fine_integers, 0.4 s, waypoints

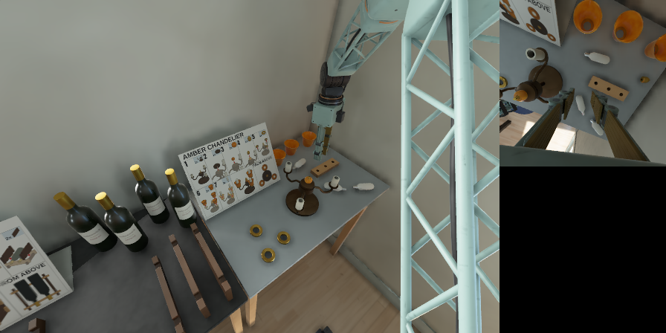R 843 127 177, -6 -9 -99, 92 -39 -2, 45. Base. Camera 59 234 780, 69 20 -69, 28 -96 0
84293,12745,17682,25777,17150,-1579,4509,0,0,0

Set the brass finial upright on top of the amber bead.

93382,10215,13682,20152,22662,-1315,4512,-23,30,1
